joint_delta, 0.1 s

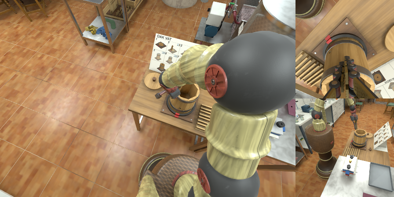R joints -45 26 0 126 -42 29 111, 443 287 1003, 30 -15 -94, 48 88 1, 0. Torso joints 292. Base. Camera 22 225 1763, 38 23 -90, 53 -85 0

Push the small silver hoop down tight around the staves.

R512494491500562504424500 B500500500
